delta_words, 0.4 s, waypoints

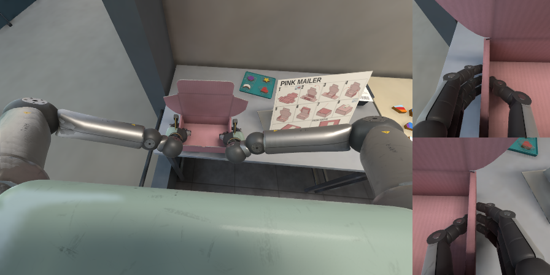R 128 674 380, 10 69 72, 99 -12 -2, 4, tips 0 -26 143, 23 -1 146, 0 -4 145, -23 -6 144. L -133 672 400, -5 69 72, 99 12 -5, 4, tips 0 20 144, 23 -4 146, 0 -2 147, -23 0 146. Base. Head 4 62. Camera 726, 0 88 47, 100 0 0

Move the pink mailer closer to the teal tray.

R right 2 up 2 away 22 tipaway 0 close 4t500515495i500489494m500492496r500495497 L up 2 away 22 tipaway 0 close 4t500485494i500509496m500509496r500509496 B500500500 E500500
